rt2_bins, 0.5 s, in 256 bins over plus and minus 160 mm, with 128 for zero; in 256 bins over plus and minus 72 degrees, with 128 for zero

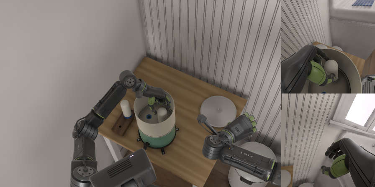R 460 -233 495, 53 -3 -85, 64 -64 42, 31, tips 15 24 125, 21 70 125, 4 70 125, -13 70 122, -27 72 109. L 502 107 312, -37 -28 -89, -63 78 2, 26, tips 14 -21 124, 15 -78 125, 6 -45 63, -10 -43 56, -22 -42 51. Base. Camera -187 -221 1771, 44 26 -86, 36 -93 -10

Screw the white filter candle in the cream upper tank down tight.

0 128 128 128 128 128 128 171 128 128 128 128 128 128 128 128 128 128 128 128 128 128 128 126 126 127 152 100 125 166 129 130 128 128 129 128 128 129 136 128 131 133 128 130 134 128 128 128
